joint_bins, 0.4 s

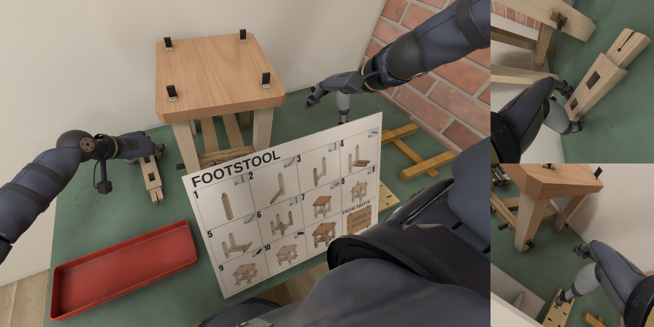R joints -1 144 -40 128 49 3 80, 388 -446 194, 0 0 -100, 100 0 0, 96, tips 15 -12 123, 21 106 124, 4 106 125, -13 107 122, -28 104 102. L joints 63 15 -73 62 84 -45 -72, 663 -19 19, 47 -5 -88, 12 99 0, 56, tips 15 -11 124, 24 -82 125, 6 -82 125, -10 -40 66, -21 -39 60. Torso joints 610. Base. Head -32 52. Camera 114 -40 574, 52 -32 -79, -53 -85 0

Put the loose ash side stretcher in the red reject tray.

128 128 128 128 128 128 128 255 128 128 128 128 128 128 128 128 128 128 128 128 128 128 128 128 128 128 128 128 128 128 108 128 123 128 128 133 128 129 133 128 128 128 128 128 128 128 128 128 128 128 128 128
